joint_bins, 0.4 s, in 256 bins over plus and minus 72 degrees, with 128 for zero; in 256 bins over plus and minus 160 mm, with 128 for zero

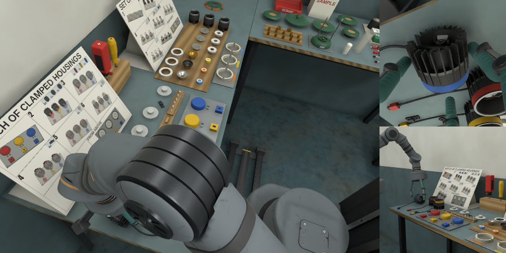R joints -86 100 47 97 -36 43 63, 444 -12 840, -4 -25 -97, 93 35 -13, 93. Torso joints 746. Base. Camera 272 209 1521, 10 -62 -78, -96 -28 10

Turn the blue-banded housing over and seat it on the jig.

139 94 147 109 89 174 143 186 128 128 128 128
